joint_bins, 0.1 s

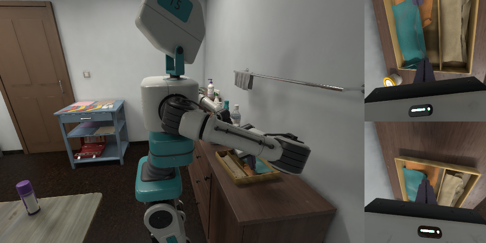R joints 75 29 -100 110 -130 63 1, 460 -23 46, 36 24 -90, -93 5 -36, 2. L joints 69 46 -95 117 -131 69 -7, 453 148 36, 34 -11 -93, -94 -10 -34, 2. Torso joints 397. Base. Camera -10 -725 588, 14 93 -35, 99 -15 -2

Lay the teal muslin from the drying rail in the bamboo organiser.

127 128 128 129 128 129 129 0 126 128 127 129 126 128 130 0 128 128 128 128
